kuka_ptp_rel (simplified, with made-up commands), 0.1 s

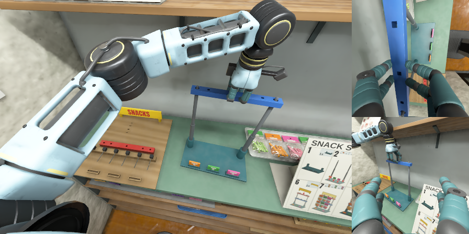R joints 53 138 -88 127 28 59 142, 331 -379 382, 74 67 -5, 67 -74 0, 112, tips 19 -66 131, 19 66 131, -19 66 131, -19 -66 131. L joints 104 3 -85 65 90 -98 66, 536 -28 368, 18 2 -98, -98 -6 -19, 22, tips 20 -3 125, 19 -41 132, -19 -40 132, -19 -3 122. Torso joints 782. Base. Head 20 46. Camera 128 25 664, 65 24 -72, 34 -94 0

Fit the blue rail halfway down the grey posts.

L: PTP_REL {A1 -0.27, A2 0.00, A3 -0.13, A4 0.05, A5 -0.18, A6 0.24, A7 0.03}
L: GRIP(7.5)
